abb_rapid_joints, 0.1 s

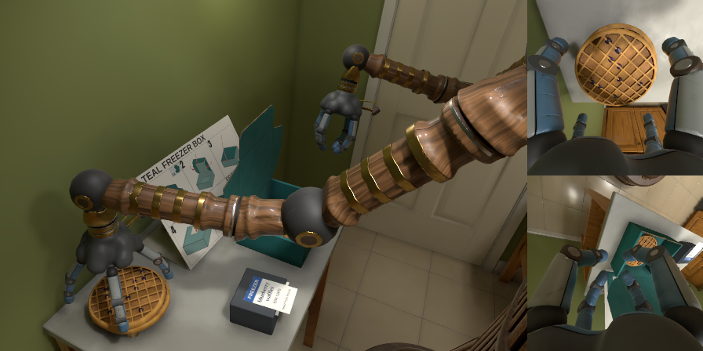R joints 57 39 -80 102 59 -96 -46, 617 -158 1025, -6 35 -93, 14 93 34, 43, tips 0 -31 179, 32 0 179, 0 31 179, -32 0 179. L joints 19 34 19 64 -10 -96 26, 690 578 926, 0 0 -100, -47 -88 0, 195, tips 0 110 179, 109 0 179, 0 -110 179, -110 0 179. Torso joints 578. Base. Camera 77 799 1671, 53 -62 -59, -74 -67 4
T_ROB_R: MoveAbsJ [56.5,39.4,-80.3,101.6,59.3,-95.7,-45.7], vmax, fine, tool0;
T_ROB_R: g_MoveTo 43.2;
T_ROB_R: Set_thumb [0.0,-31.4,178.7];
T_ROB_R: Set_index [31.6,0.0,178.8];
T_ROB_R: Set_middle [0.0,31.4,178.8];
T_ROB_R: Set_ring [-31.6,0.0,178.9];
T_ROB_L: MoveAbsJ [18.5,34.0,18.9,63.7,-10.4,-96.2,26.2], vmax, fine, tool0;
T_ROB_L: g_MoveTo 195.4;
T_ROB_L: Set_thumb [0.0,110.1,179.1];
T_ROB_L: Set_index [109.4,0.3,178.7];
T_ROB_L: Set_middle [-0.2,-109.7,178.8];
T_ROB_L: Set_ring [-110.3,0.5,179.1];
Set_torso [578.2];
Set_base [0.0,0.0,0.0];

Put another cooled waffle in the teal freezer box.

T_ROB_R: MoveAbsJ [56.4,39.4,-80.3,101.5,59.3,-95.7,-45.7], vmax, fine, tool0;
T_ROB_R: g_MoveTo 43.3;
T_ROB_R: Set_thumb [0.0,-31.5,178.8];
T_ROB_R: Set_index [32.0,0.0,179.0];
T_ROB_R: Set_middle [0.0,31.3,179.0];
T_ROB_R: Set_ring [-32.0,0.0,179.0];
T_ROB_L: MoveAbsJ [18.4,34.0,18.9,63.7,-10.4,-96.0,26.3], vmax, fine, tool0;
T_ROB_L: Set_thumb [0.0,109.4,178.9];
T_ROB_L: Set_index [109.5,0.8,179.1];
T_ROB_L: Set_middle [-0.2,-108.9,179.2];
T_ROB_L: Set_ring [-110.2,0.5,179.2];
